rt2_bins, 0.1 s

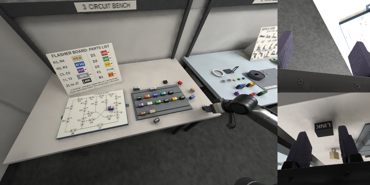R 291 -571 27, 37 -8 -92, 22 98 0, 47. L 526 452 265, 0 0 -100, 64 -77 0, 94. Base. Head -25 52. Camera 228 -32 555, 56 -26 -79, -42 -91 0

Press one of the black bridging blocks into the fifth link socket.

0 130 128 122 129 131 128 128 128 128 128 128 128 128 0 128 128 128 128 128
